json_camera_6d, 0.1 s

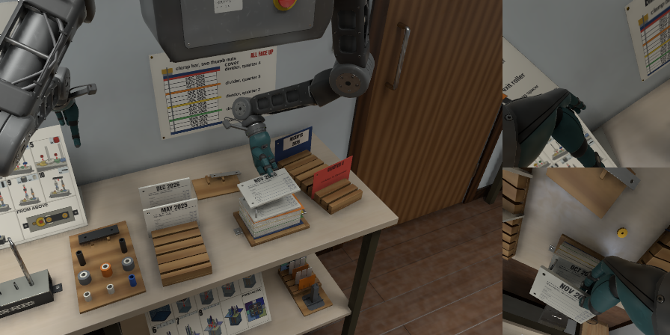R 56 22 1243, 35 61 -71, 11 72 68, 0, tips 15 39 124, 24 54 125, 7 54 125, -10 42 56. L -463 -95 1135, 0 79 61, 39 56 -73, 96, tips 15 12 123, 21 -106 124, 4 -106 125, -13 -107 122. Base. Camera 915, 0 -79 -61
{"right": {"position": [0.056, 0.022, 1.243], "rotation": [-0.928, 0.323, -0.184, 0.115, 0.720, 0.684], "gripper": 0.000, "thumb": [0.015, 0.039, 0.124], "index": [0.024, 0.054, 0.125], "middle": [0.007, 0.054, 0.125], "ring": [-0.010, 0.042, 0.056]}, "left": {"position": [-0.463, -0.095, 1.135], "rotation": [0.920, -0.240, 0.309, 0.391, 0.564, -0.727], "gripper": 0.096, "thumb": [0.015, 0.012, 0.123], "index": [0.021, -0.106, 0.124], "middle": [0.004, -0.106, 0.125], "ring": [-0.013, -0.107, 0.122]}, "base": [0.000, 0.000, 0.000]}

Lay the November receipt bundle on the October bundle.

{"right": {"position": [0.057, 0.023, 1.244], "rotation": [-0.923, 0.340, -0.180, 0.126, 0.708, 0.695], "gripper": 0.000, "thumb": [0.018, 0.060, 0.115], "index": [0.021, 0.043, 0.121], "middle": [0.005, 0.044, 0.119], "ring": [-0.010, 0.042, 0.057]}, "left": {"position": [-0.463, -0.095, 1.135], "rotation": [0.920, -0.240, 0.309, 0.391, 0.564, -0.728], "gripper": 0.096, "thumb": [0.015, 0.012, 0.123], "index": [0.021, -0.106, 0.124], "middle": [0.004, -0.106, 0.125], "ring": [-0.013, -0.107, 0.122]}, "base": [0.000, 0.000, 0.000]}
